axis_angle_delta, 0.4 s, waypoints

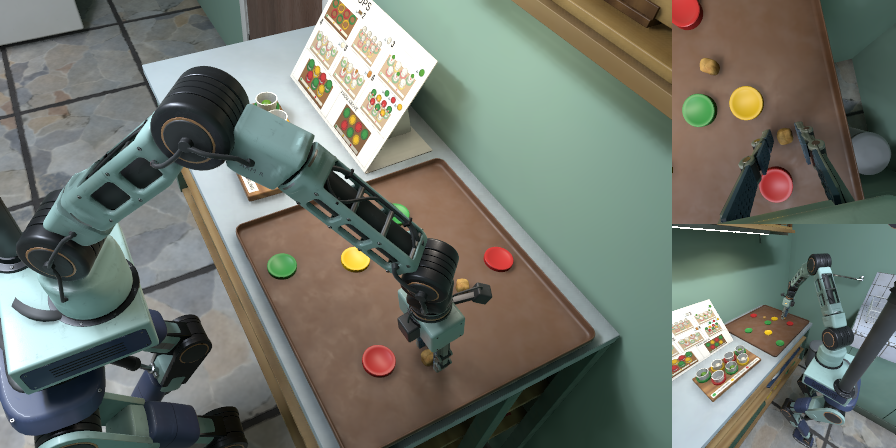R 522 -328 38, 21 0 -98, 4 -100 1, 40. Base. Camera 135 -652 918, 31 57 -76, 89 -45 4

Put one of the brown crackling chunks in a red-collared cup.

position: 0.0 0.0 -0.3; rotation: -0.34 -0.60 -0.72 0.2; gripper: 1.8
